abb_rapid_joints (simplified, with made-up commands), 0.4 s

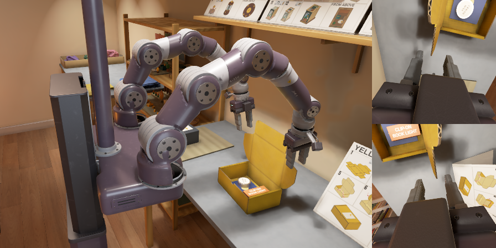R joints -1 37 16 80 12 39 -99, 557 -156 228, 13 13 -98, 99 0 14, 42. L joints 1 25 40 64 12 43 -98, 551 168 229, 14 -14 -98, -99 -4 -13, 42. Torso joints 793. Base. Camera -136 -837 756, 35 85 -40, 93 -37 2
T_ROB_R: MoveAbsJ [-0.5,37.2,16.2,80.1,11.5,39.1,-98.7], v10, fine, tool0;
T_ROB_R: g_MoveTo 42.0;
T_ROB_L: MoveAbsJ [1.2,25.5,39.9,64.1,11.9,43.3,-97.7], v10, fine, tool0;
T_ROB_L: g_MoveTo 42.4;
Set_torso [793.0];
Set_base [0.0,0.0,0.0];

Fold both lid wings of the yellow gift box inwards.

T_ROB_R: MoveAbsJ [-1.1,40.4,18.5,79.6,13.2,34.0,-100.8], v100, fine, tool0;
T_ROB_R: g_MoveTo 2.0;
T_ROB_L: MoveAbsJ [0.6,28.9,42.2,63.3,13.3,37.8,-100.0], v100, fine, tool0;
T_ROB_L: g_MoveTo 2.4;
